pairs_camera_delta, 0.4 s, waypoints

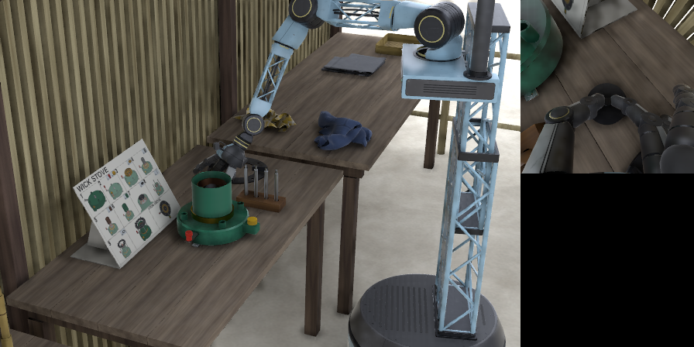R -175 47 3096, -54 84 8, -48 -38 79, 7, tips 0 -16 175, 30 113 166, 0 14 177, -30 109 169. Base. Camera 1420, 0 -90 -43

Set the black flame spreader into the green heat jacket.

position x=+0 y=-12 z=-7 rotation rx=+0.0 ry=+0.1 rz=+0.1 grip=-7 thumb thumb_x=+0 thumb_y=+22 thumb_z=-11 index index_x=+0 index_y=-13 index_z=+8 middle middle_x=+0 middle_y=-32 middle_z=-18 ring ring_x=+0 ring_y=-8 ring_z=+4
